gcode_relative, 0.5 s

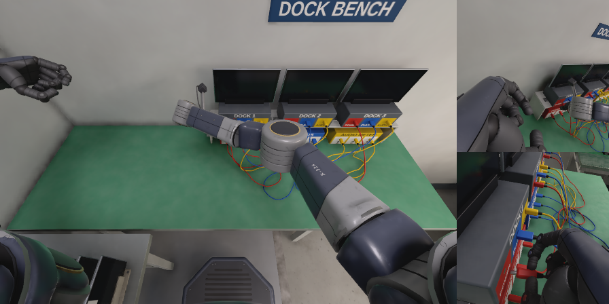R 620 2 943, 49 -6 -87, -14 -99 0, 1, tips 18 35 107, 24 56 109, 7 45 62, -10 43 55, -22 42 51. L 479 386 1227, -16 -82 -56, -98 19 0, 12, tips 18 -28 107, 17 -66 108, 6 -43 74, -10 -40 66, -21 -39 59. Base. Head 0 54. Camera 108 3 1496, 59 0 -81, 0 -100 0

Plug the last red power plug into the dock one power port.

T1 G91 G1 X6.7 Y-0.5 Z1.1 A-0.1 B2.5 C1.2 S0.5
